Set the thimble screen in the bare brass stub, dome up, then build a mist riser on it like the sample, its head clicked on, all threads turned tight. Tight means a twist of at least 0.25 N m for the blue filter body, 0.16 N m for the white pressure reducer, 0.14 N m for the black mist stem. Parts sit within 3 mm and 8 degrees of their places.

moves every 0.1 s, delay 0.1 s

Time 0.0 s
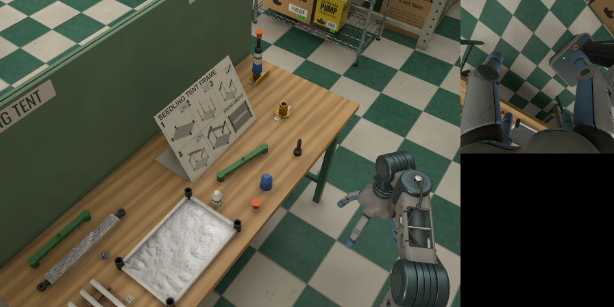C550 R601773413500600500431500427160t500407658i593500658m500593658r407500658e599716342

hold
B504500495
B515500482
B529499465
R499501501 B540498450
B548497440
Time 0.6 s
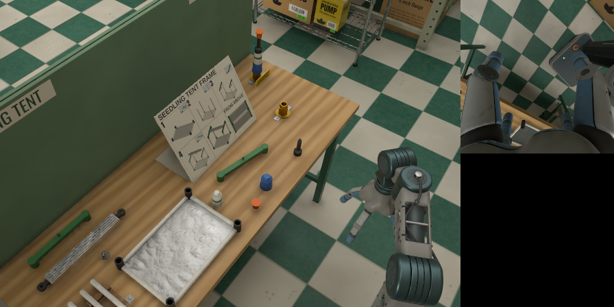C550 R604773418500600500425500434160t500407658i593500658m500593658r407500658e595716348

R501500500 B553497436
B553497438
B548497443
B539498453
B527499469
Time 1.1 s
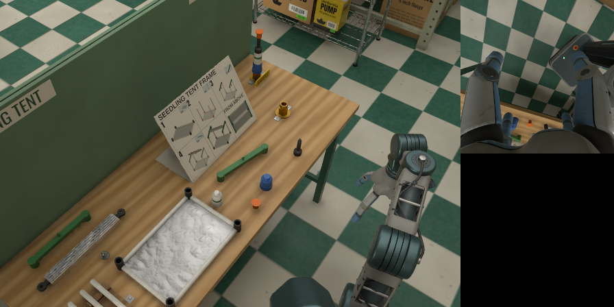C550 R614773430500600500412500453160t500407658i593500658m500593658r407500658e590716363

B514499486
R499499499
hold
hold
R500500501
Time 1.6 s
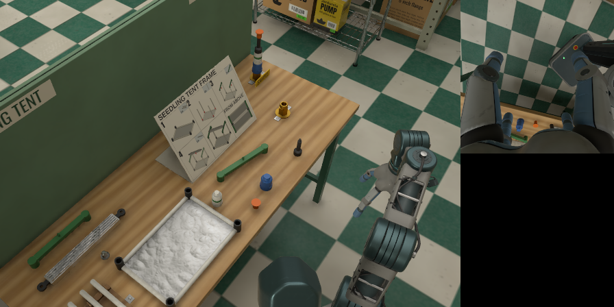C550 R615773431500600500411500455160t500407658i593500658m500593658r407500658e589716366

hold
hold
R493501499500502500500t500502500i498500500m500498500r502500500
R484503499500503501500t500512500i488500500m500488500r512500500
R469505498499502501500
R455508497497501501500t500511499i489500499m500489499r511500499
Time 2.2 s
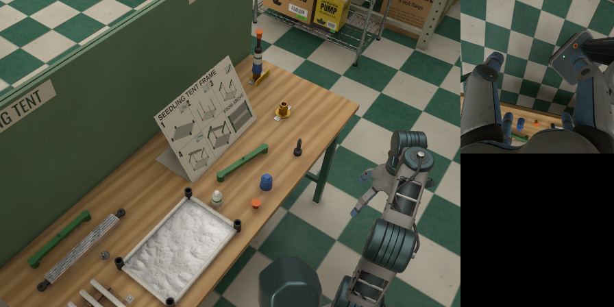C550 R610773431499600500409499458153t500414658i587500658m500587658r413500658e586716364

R444510496496501501500t500511499i490500499m500490499r510500499
R438512496496500501500t500512500i489500500m500489500r511500500
R436514496497500501500t500513500i488500500m500488500r512500500
R436515496t500513500i488500500m500488500r512500500
R436514496499501500500t500512500i488500500m500488500r512500500
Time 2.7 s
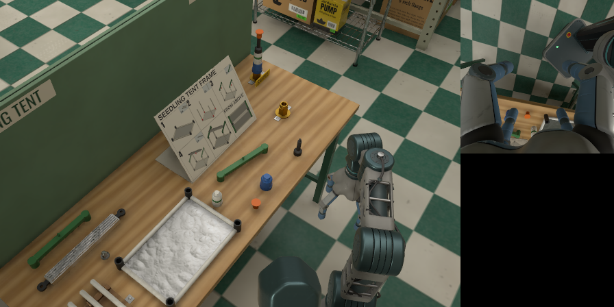C550 R582778429498600495409496459122t500431657i572500658m500572658r428500658e580716361

R435514495500502500500t500512500i488500500m500488500r512500500
R435514496500502500500t500512500i488500500m500488500r512500500
R436513496t500512500i488500500m500488500r512500500
R436512496500502501500t500512500i488500500m500488500r512500500
R435512495t500512500i488500500m500488500r512500500
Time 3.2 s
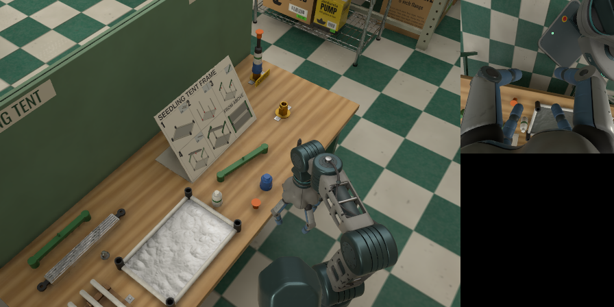C550 R548785426500600494408497461086t500450657i554500658m500554658r446500658e576717364

R435512495500502500500t500512500i488500500m500488500r512500500
R435512496t500512500i488500500m500488500r512500500
R435512496500502500500t500505500i488500500m500487500r512500500
R435512495500502499500t500505500i489500500m500489500r511500500
R435512496501502499500t500503500i494500500m500494500r506500500
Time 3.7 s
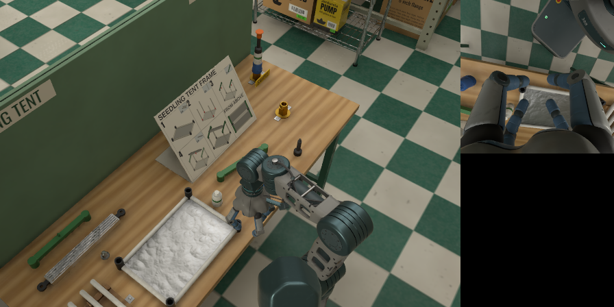C550 R510791423501600494406499466049t500467657i535500658m500535658r465500658e559716380

R435511496501502499500t500503499i496500498m500496498r504500498
R435511495500503498500t500511496i485500494m500485494r515500494
R435512496500503498500t500504499i493500498m500493498r507500498
R435512496501502498500t500507498i487500496m500487496r513500496
R435511495501502498500t500494502i507500503m500507503r493500503
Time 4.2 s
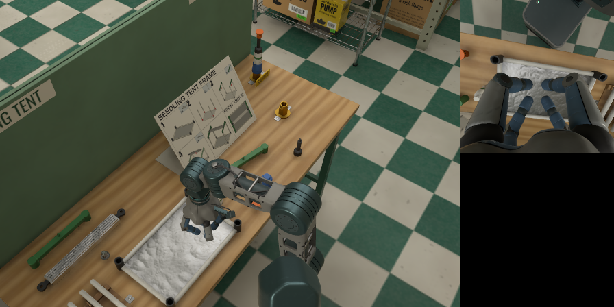C550 R475798420506600495405504470027t500476655i522500654m500522654r478500654e530718391

R435511495501502498500
R436512496501502499500t500494502
R436512496502502500500t500498501
R435512496502502501500
R435512496502502502500
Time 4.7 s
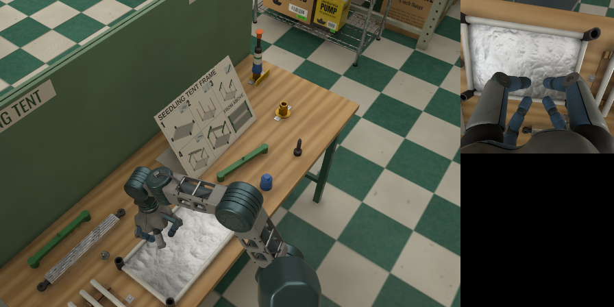C550 R440804417509599496404508474039t500470657i529500657m500529657r471500657e497727394

R436512496502502504500e450528500
R438513496503502506500
R441514497503502507500
R450516497503502506500
R462518499502502504500
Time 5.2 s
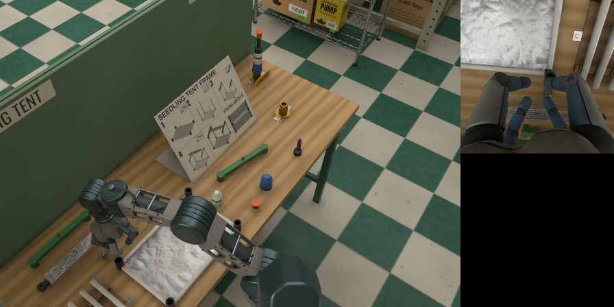C550 R407811414502600499403502478040t500470657i529500657m500529657r471500657e472742392

R477516501
R489513502500501501500
R497507502
hold
hold
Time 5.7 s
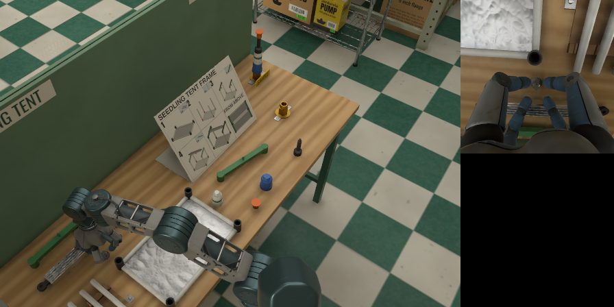C550 R398818414500600500402500480040t500470657i529500657m500529657r471500657e466748391

hold
hold
R500505500
R500510501
R500515501
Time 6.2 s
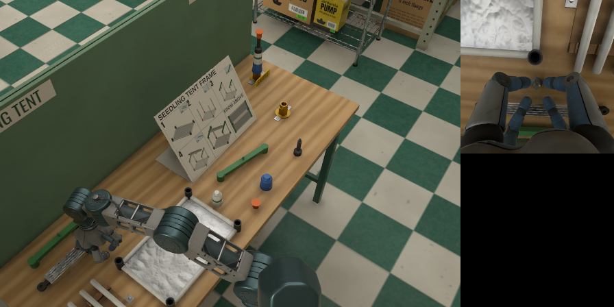C550 R398819414500600500402500480040t500470657i529500657m500529657r471500657e466748392

R500517500t500505500i496500500m500496500r504500500
R500513500
R500508501t500505500i496500500m500496500r504500500
Rt500505500i496500500m500496500r504500500
Rt500505500i496500500m500496500r504500500
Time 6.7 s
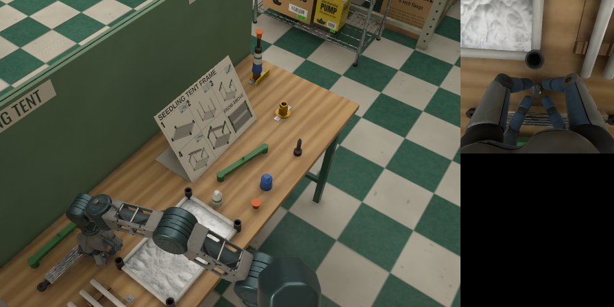C550 R398826414500600500402500480030t500476657i525500657m500525657r475500657e466750392

R500500500t500505500i496500500m500496500r504500500
Rt500505500i496500500m500496500r504500500
Rt500505500i496500500m500496500r504500500
Rt500505500i496500500m500496500r504500500
Rt500505500i496500500m500496500r504500500
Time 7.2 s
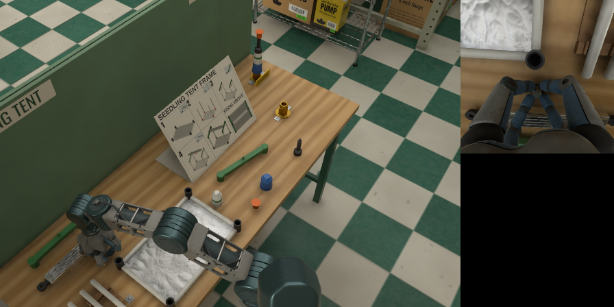C550 R398826414500600500402500480018t500483658i520500657m500520657r480500657e466750392

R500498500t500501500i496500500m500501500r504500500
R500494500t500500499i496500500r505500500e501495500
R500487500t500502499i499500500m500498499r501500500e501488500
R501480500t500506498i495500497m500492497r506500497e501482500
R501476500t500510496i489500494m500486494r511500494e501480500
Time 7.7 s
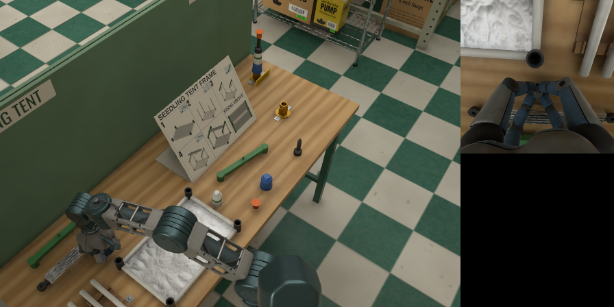C550 R398823414500600500402500480016t500485658i517500658m500520658r483500658e466747392

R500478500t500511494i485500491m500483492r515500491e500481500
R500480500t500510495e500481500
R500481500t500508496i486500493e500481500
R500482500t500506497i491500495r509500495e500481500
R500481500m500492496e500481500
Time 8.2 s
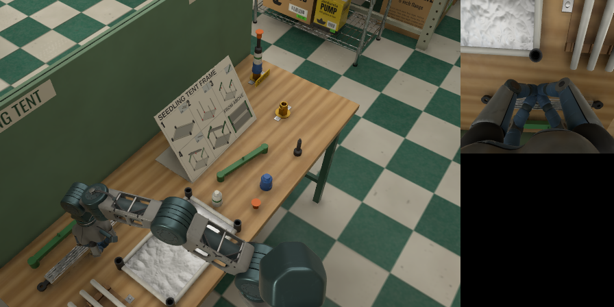C550 R398810414500600500402500480000t500491655i511500654m500511654r489500655e466735392

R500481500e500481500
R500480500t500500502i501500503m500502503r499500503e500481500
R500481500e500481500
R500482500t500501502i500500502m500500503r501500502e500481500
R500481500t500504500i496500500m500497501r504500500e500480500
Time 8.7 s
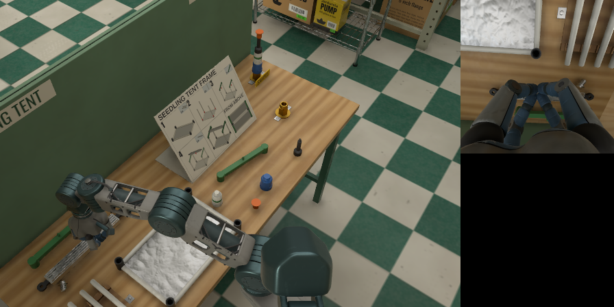C550 R398800414500600500402500480004t500490657i514500657m500513657r486500658e466725392

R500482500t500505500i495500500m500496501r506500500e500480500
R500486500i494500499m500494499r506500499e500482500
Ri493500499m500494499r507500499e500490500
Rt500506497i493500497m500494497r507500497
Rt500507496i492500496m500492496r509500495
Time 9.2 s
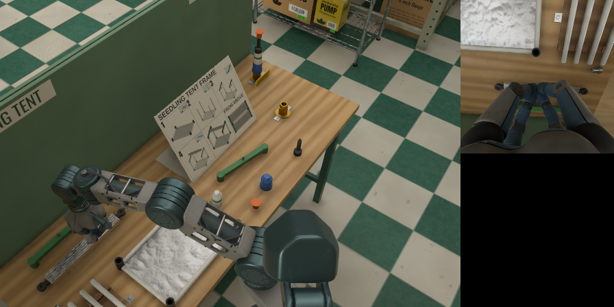C550 R398793414500600500402500480001t500491660i513500659m500511659r487500660e466718392

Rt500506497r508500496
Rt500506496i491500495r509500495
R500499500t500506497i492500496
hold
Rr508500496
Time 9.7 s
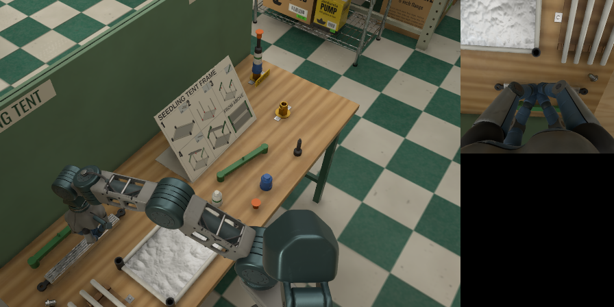C550 R398793414500600500402500480000t500491659i512500659m500510659r488500659e466718392

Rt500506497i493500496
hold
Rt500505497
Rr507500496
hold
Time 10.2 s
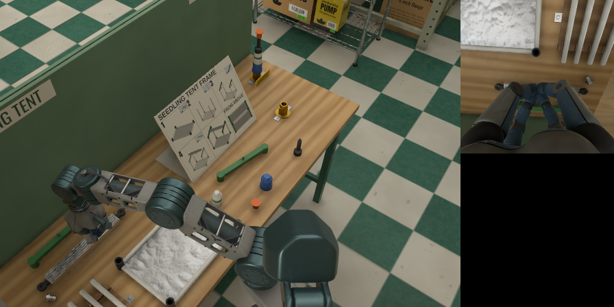C550 R398793414500600500402500480000t500491659i512500659m500510659r488500659e466718392

hold
Ri493500496
hold
R500500499t500504497i494500496m500494496r506500496
R496502494501497502500t500496499i501500498m500501498r499500498
R490506487501494504500t500484499i513500499m500514499r487500499
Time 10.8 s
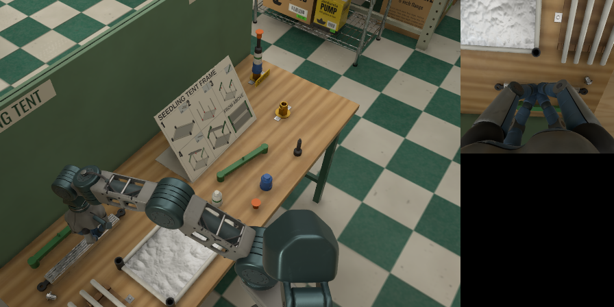C550 R398794414500600500402500479000t500491658i513500658m500510658r488500658e466717392

R482512476501492506500t500477501i520500500m500521500r480500500
R474517466502490507500t500481500r482500500
R467520457502488508500t500491500i510500500r490500500
R463522453503488508500t500498499
R463526455503489508500
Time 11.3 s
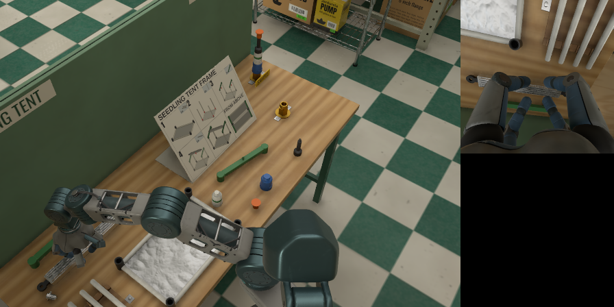C550 R385802397488599502408489462043t500468658i532500658m500530658r468500658e460721382

R465527458503489508500
R471527467503489508500i499500500r501500500
R477525477504490508500e493517486
R486519488504492507500t500501500e498514493
R492513495503494506500
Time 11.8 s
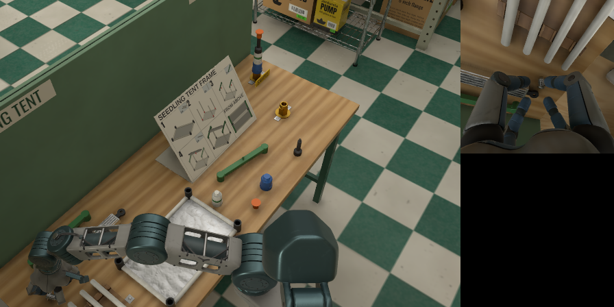C550 R369816379475597504419481444043t500469657i531500657m500531658r469500658e454730373

hold
R500502500500499501500
hold
hold
hold
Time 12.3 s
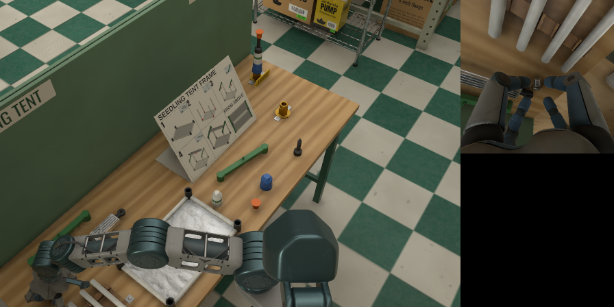C550 R368818379471595505423479440042t500470657i531500657m500531658r469500658e454731373

R499500500i499500500m500499500r501500500
R497506501
R495513501500499500500
R495517500
R495516500
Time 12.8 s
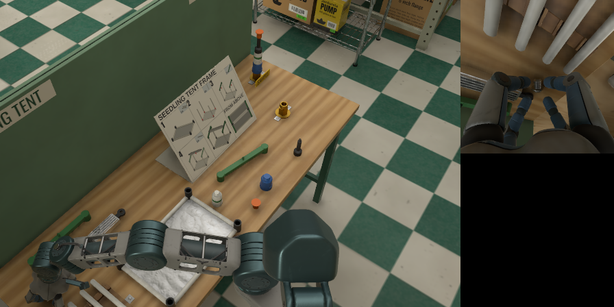C550 R366823379471596504423479440042t500470657i530500657m500530658r470500658e452735373

R496513500
R497508501t500504500i495500500m500494500r505500500
R499504500
R500501501t500505500m500494500r506500500
Rt500505500i495500500m500494500r506500500
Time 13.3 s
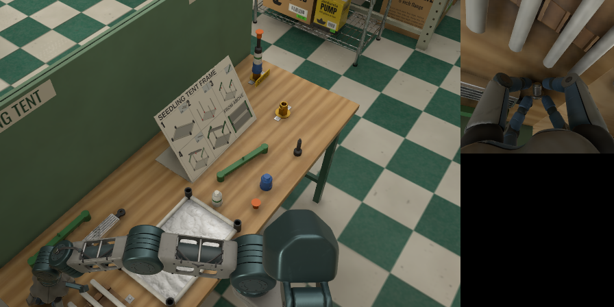C550 R364827379471596504423479440032t500474657i526500657m500525658r474500658e451738372

Rt500505500i495500500m500494500r506500500
Rt500505500m500499499r501500499
Rt500500501i498500500r500500499
R500501500t500502499i496500498m500492497r507500497
Rt500504498i492500497m500488496r511500496
